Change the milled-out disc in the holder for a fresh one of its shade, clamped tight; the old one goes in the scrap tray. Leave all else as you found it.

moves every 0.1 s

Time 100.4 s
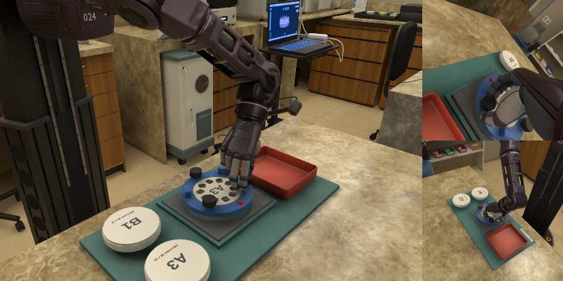C527 R518592387500600501450501413032t512517604i520561605m505561605r492534555l482533550e474509395

R503496502500521499500
hold
hold
hold
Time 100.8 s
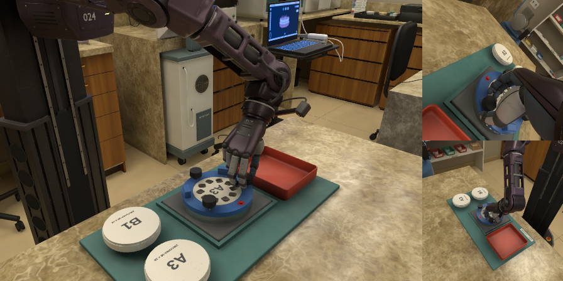C527 R518592388501600501441501419032t512517604i520561605m505561605r492534555l482533550e477509400

hold
Rt500509500i500496500m501496500
hold
Rt500504500i500496500m500496500
Rt500498500i500496500m500496500
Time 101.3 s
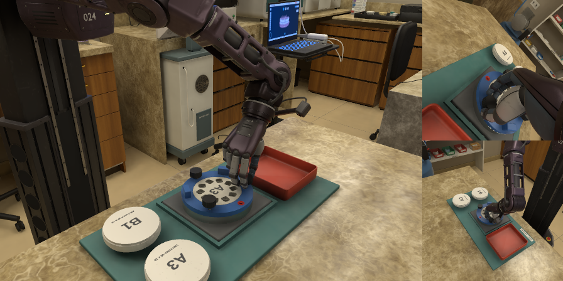C527 R518592388500600501442501419023t512522604i520558605m506558605r492534555l482533550e477509400

Ri500496500m500496500
Rt500501500i501500500m500501500
Rt502522493i499491497m499492496r500500499l500500499
Rt505541480i498482492m499483491r500500498l500500498
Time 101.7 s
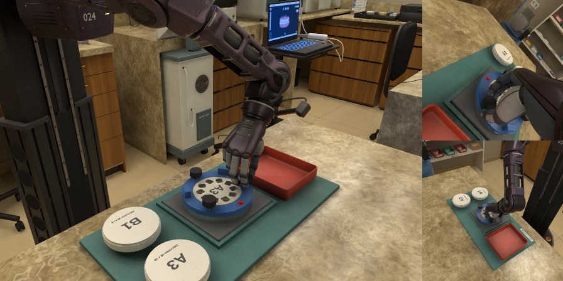C527 R518592388500600501442501419020t512522604i520554605m505555604r492534555l482533550e477509400

Rt508548467i496475488m499476487l501500498
Rr500500498l501500498
R498499500500489500500t507546468m499475487r500500498l501501498e500489498
R498499500500468500500t506543472i495479491m500477488r500500498l500500498e496481486
